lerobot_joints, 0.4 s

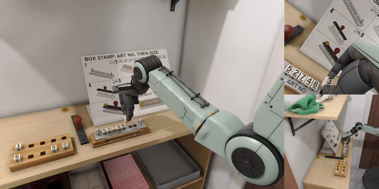R joints -35 5 103 -9 -71 15, 527 300 86, 1 2 -100, 94 34 2, 7, tips 19 38 148, 21 74 150, 8 55 76, -14 52 68. Torso joints 731. Camera -139 291 508, 89 -6 -45, -6 -100 3
{"j1.pos": -35.2, "j2.pos": 5.0, "j3.pos": 102.9, "j4.pos": -9.3, "j5.pos": -70.9, "j6.pos": 15.3, "grip.pos": 6, "thumb_x.pos": 19.3, "thumb_y.pos": 38.3, "thumb_z.pos": 148.1, "index_x.pos": 21.0, "index_y.pos": 74.2, "index_z.pos": 149.7, "middle_x.pos": 8.3, "middle_y.pos": 54.5, "middle_z.pos": 75.8, "ring_x.pos": -14.2, "ring_y.pos": 52.0, "ring_z.pos": 67.7, "t1.pos": 731.0}

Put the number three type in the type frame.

{"j1.pos": -33.5, "j2.pos": 3.7, "j3.pos": 101.2, "j4.pos": -8.8, "j5.pos": -67.7, "j6.pos": 13.9, "grip.pos": 0, "thumb_x.pos": 20.8, "thumb_y.pos": 49.2, "thumb_z.pos": 144.7, "index_x.pos": 23.1, "index_y.pos": 63.8, "index_z.pos": 146.2, "middle_x.pos": 8.2, "middle_y.pos": 54.1, "middle_z.pos": 76.0, "ring_x.pos": -14.2, "ring_y.pos": 52.1, "ring_z.pos": 67.7, "t1.pos": 731.0}
